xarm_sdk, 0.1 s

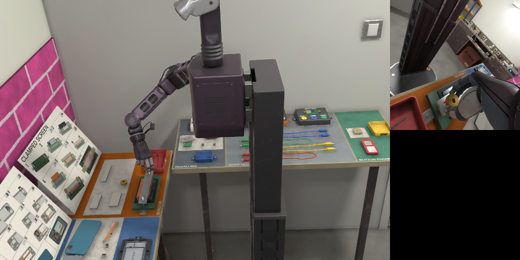R 354 -216 69, 0 0 -100, -43 90 0, 21, tips 13 22 104, 20 55 105, 5 57 105, -8 34 48, -18 34 44. Base. Camera 0 1174 1072, 9 -85 -51, -100 -6 -8
arm.set_servo_cartesian([353.5, -216.2, 69.5, -179.9, 0.0, -154.6])
arm.set_gripper_position(224)
arm.move_thumb(12.8, 22.0, 104.3)
arm.move_index(19.9, 55.0, 104.9)
arm.move_middle(5.1, 56.7, 105.0)
arm.move_ring(-8.1, 34.5, 47.6)
arm.move_little(-17.9, 33.8, 43.7)
base.move(0.0, 0.0, 0.0)

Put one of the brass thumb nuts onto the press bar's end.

arm.set_servo_cartesian([353.1, -218.1, 67.7, -179.9, 0.0, -154.6])
arm.set_gripper_position(67)
arm.move_thumb(13.7, 37.3, 100.4)
arm.move_index(18.9, 48.3, 102.9)
arm.move_middle(4.7, 49.6, 102.2)
arm.move_ring(-8.1, 34.6, 47.3)
arm.move_little(-17.6, 33.8, 43.7)
base.move(-0.2, -0.1, 0.0)
